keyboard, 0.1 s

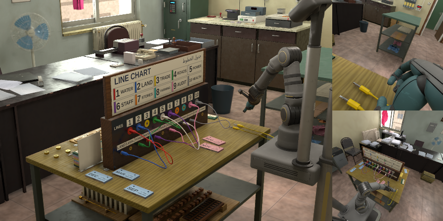R 440 815 2373, -40 86 31, 61 0 79, 15, tips 14 20 91, 14 59 91, 5 37 63. Base. Camera 942, 0 32 95, 100 1 0

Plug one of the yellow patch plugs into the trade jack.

> a3 f16 w4 q1
